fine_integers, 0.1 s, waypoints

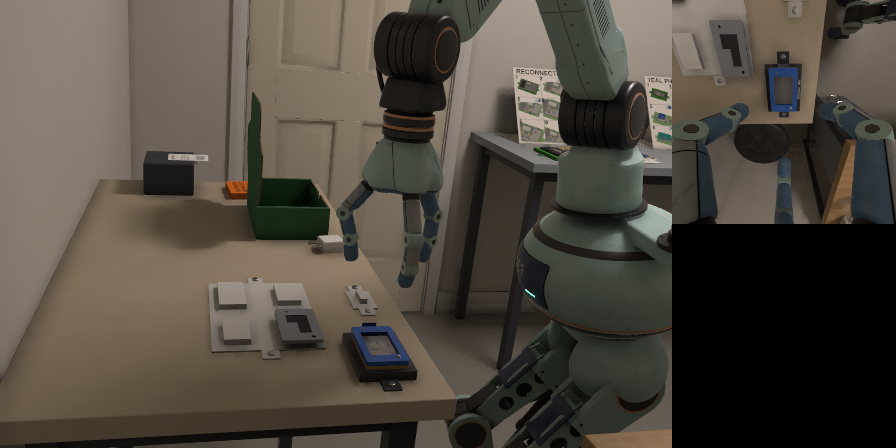R 381 385 150, 0 2 -100, -92 38 1, 89, tips 0 -53 147, 46 26 147, -45 26 147. Camera 519 1129 439, -8 -95 -32, -100 6 8
38090,38492,14962,-17377,26065,204,8920,0,-5253,14668,4581,2605,14708,-4548,2638,14682

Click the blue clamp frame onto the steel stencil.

done
